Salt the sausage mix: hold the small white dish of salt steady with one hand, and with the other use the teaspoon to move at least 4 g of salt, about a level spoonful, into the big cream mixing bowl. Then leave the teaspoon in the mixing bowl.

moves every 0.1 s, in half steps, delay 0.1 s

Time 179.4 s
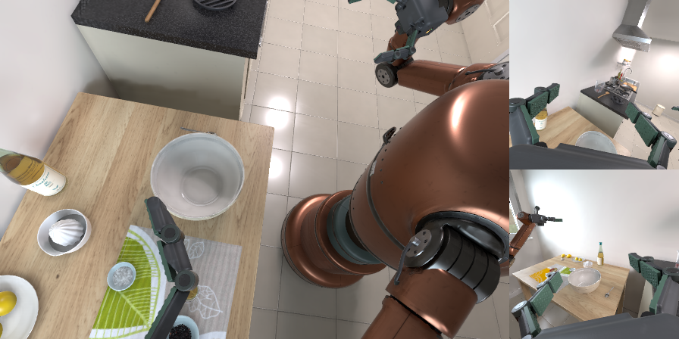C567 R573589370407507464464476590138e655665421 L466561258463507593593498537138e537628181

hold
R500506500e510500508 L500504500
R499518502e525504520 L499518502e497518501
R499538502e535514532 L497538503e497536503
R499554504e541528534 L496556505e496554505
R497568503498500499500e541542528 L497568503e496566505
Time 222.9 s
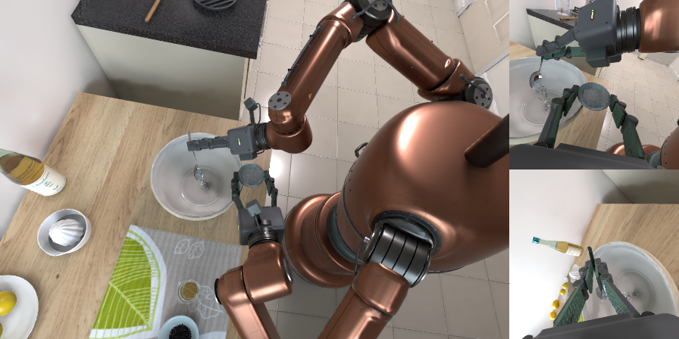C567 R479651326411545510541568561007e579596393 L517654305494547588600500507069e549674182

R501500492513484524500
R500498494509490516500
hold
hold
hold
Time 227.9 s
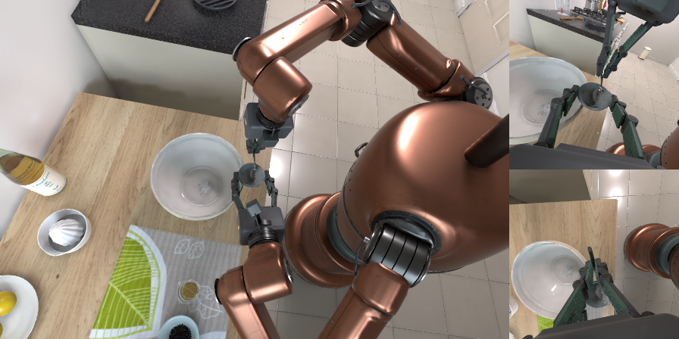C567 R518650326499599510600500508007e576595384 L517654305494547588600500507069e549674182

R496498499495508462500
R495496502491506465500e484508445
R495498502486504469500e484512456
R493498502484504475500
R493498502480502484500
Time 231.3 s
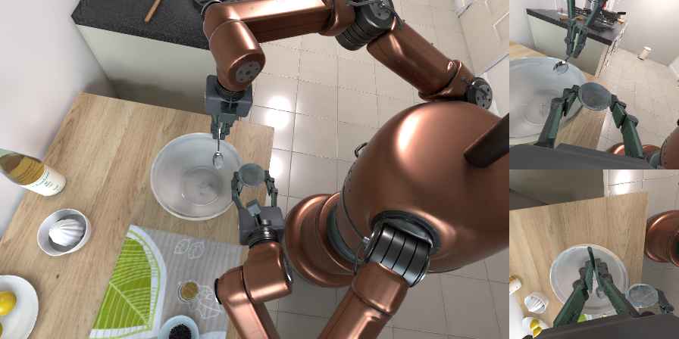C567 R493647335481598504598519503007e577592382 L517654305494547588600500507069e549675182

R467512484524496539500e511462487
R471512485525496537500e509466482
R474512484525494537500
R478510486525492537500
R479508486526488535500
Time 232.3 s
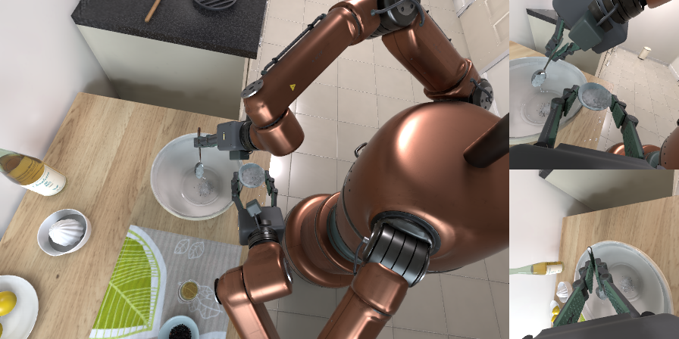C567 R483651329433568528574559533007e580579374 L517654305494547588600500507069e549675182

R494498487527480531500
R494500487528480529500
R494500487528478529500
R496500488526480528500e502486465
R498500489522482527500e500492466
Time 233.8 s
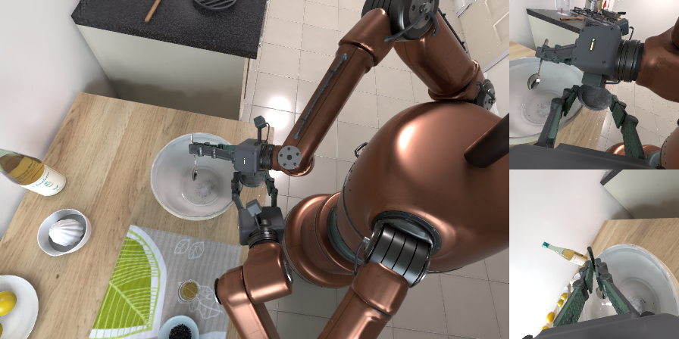C567 R481651324410534526542564564007e581575363 L517654305494547588600500507069e549674182

hold
R502502501495504496500 L498498493
R501506503492508493500 L495498483
R501510503486514486500 L488498468
R501516503481518481500 L480496456
R501520503477522477500 L469496444
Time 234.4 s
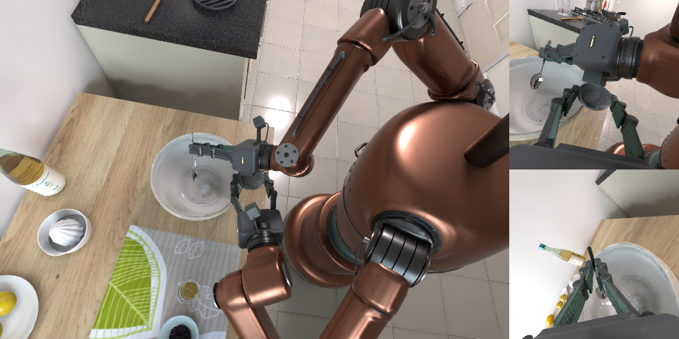C567 R481652325413540528549565559007e580577364 L516654301494547588600500507069e552676182

R501524503475526476500 L460494439
R501524503473526475500 L452496432
R502524501473526475500 L447496430
R504524499473526475500 L439496427
R504524499473526475500 L431496426
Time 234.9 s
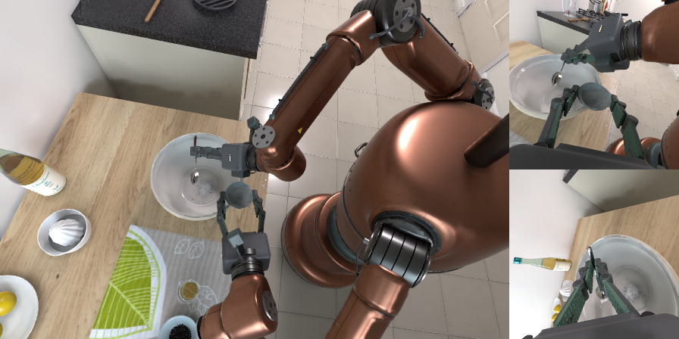C567 R481657325428561534569563535007e577583366 L506653287494547588600500507069e556677180

R505526498473526475500 L422498427
R504526499473526473500 L415498429
R507528498473526473500 L407498433
R507528498473526475500 L402498435
R508532495473526475500 L399500438
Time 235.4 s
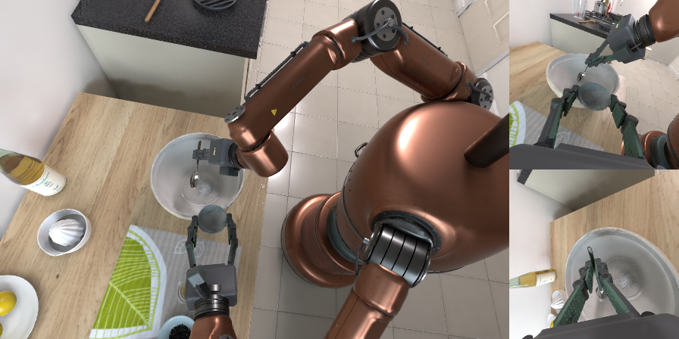C567 R482663325448579532585552508007e573592366 L488653272495547588600500506069e552674181

R508534495475526476500 L398504440
R509538493475526474500 L399510444
R510542491475528476500 L401516445
R509546488473528475500 L404526448
R509550488473528475500 L407536452
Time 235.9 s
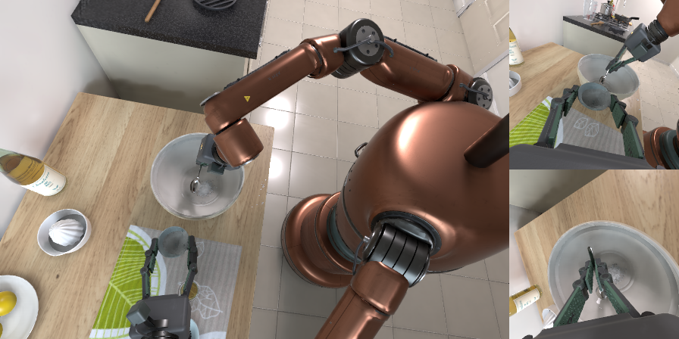C567 R484671323470592523592535481007e569603363 L466655260495546588600499506069e541668184

R510550489475526476500 L411548457
R509548488477524477500 L416558461
R509544488478522479500 L422566463
R509542488481518482500 L427572467
R507534492487514489500 L431574469
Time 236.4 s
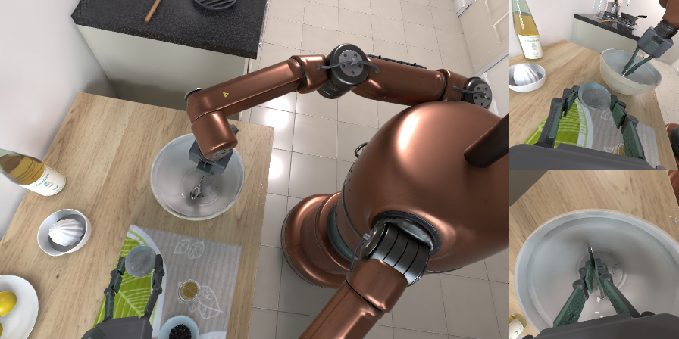C567 R485682320490599509591513459007e567615358 L448666251495546588600500506069e532666189

R506528496492508493500 L435574473
R503518497 L444570473
R503514499499502497517 L452566479
L464558483
L474548489
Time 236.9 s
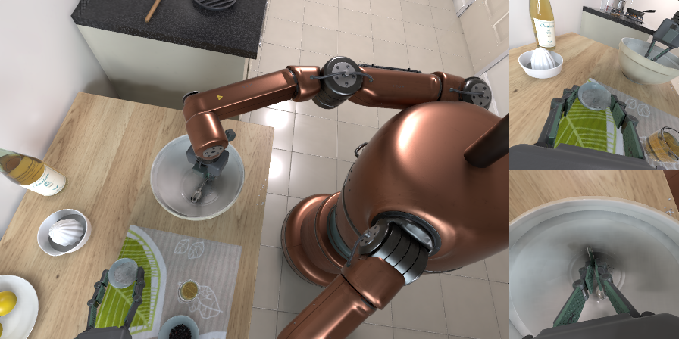C567 R486687319495600504589506454010e567619356 L435682245495546588600500506069e523665198

L488538493
L494532498
L500524500
L502518501500500500522
L502508501
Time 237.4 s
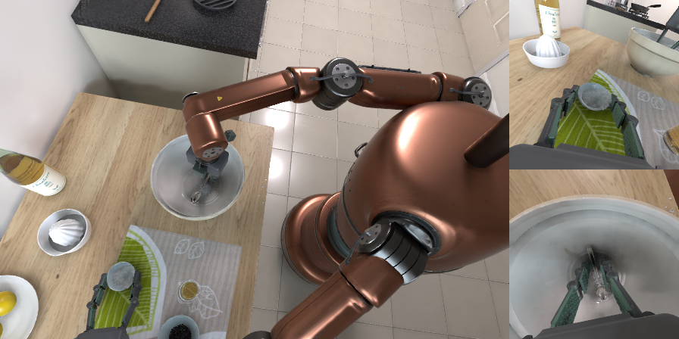C567 R486687319495600504589507454024e567619356 L432690244494547588600500507069e522666200

hold
hold
hold
hold
hold
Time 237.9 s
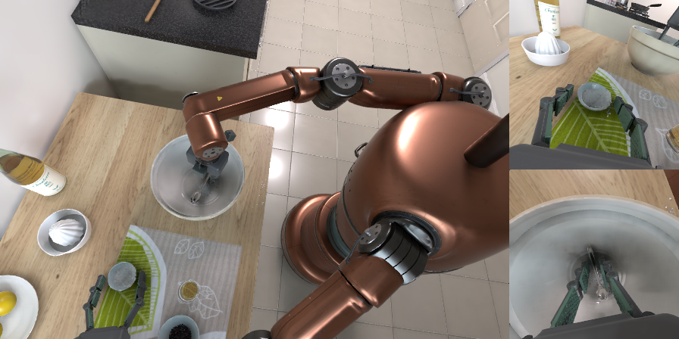C567 R486687319495600504589507454024e567619356 L432691244494547588600500507091e522666200

hold
hold
hold
hold
hold
hold
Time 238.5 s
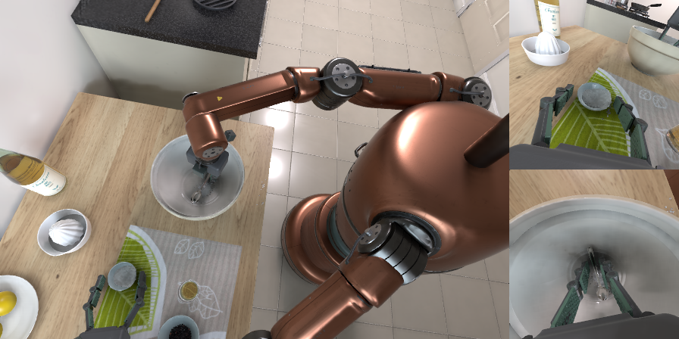C567 R486687319495600504589507454024e567619356 L432691244494547588600500507091e522666200

R502490501 L501492498
R502478501 L501486496
R502456501 L505472493
R506436502 L512460491
R508418503 L520446490
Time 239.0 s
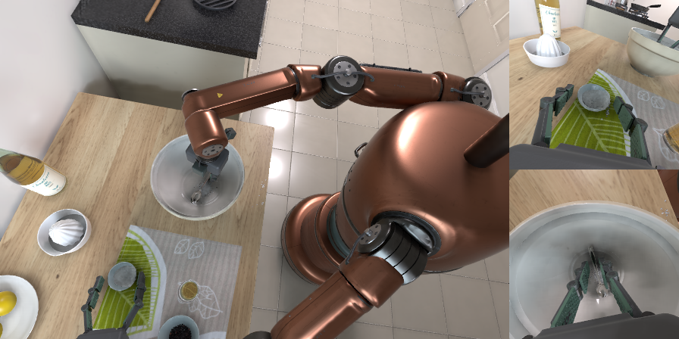C567 R486682319495600504589507454024e567616356 L433687243494547588600500507091e522665199

R513408505 L529436491e523492470
R518400504 L539430493e529494466
R521394506498500499540 L545426493e534494463
R528390506498500499540 L553422496e540492461
R535390508500500500540 L554422496
